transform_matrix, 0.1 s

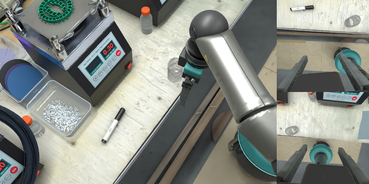R 462 14 312, 0 0 -100, 0 -100 0, 80. L 325 347 262, 6 4 -100, 15 -99 -3, 80. Camera 179 677 921, 33 -33 -88, -80 -59 -8
right matrix: 1.000 0.000 0.000 0.462 0.000 -1.000 0.000 0.014 0.000 0.000 -1.000 0.312; gripper: 0.080
left matrix: 0.986 0.154 0.062 0.325 0.152 -0.988 0.037 0.347 0.067 -0.027 -0.997 0.262; gripper: 0.080

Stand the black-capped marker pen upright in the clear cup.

left matrix: 0.948 0.293 0.129 0.350 0.284 -0.955 0.080 0.355 0.146 -0.039 -0.988 0.238
